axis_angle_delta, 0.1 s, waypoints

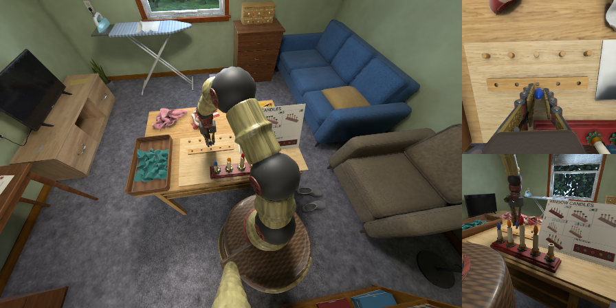R 622 14 104, 1 0 -100, -30 -95 0, 19. Camera 41 161 925, 46 -24 -86, -45 -89 0

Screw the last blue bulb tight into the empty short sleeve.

position: -4.0 -6.8 4.8; rotation: 0.00 0.02 1.00 27.1; gripper: 1.0
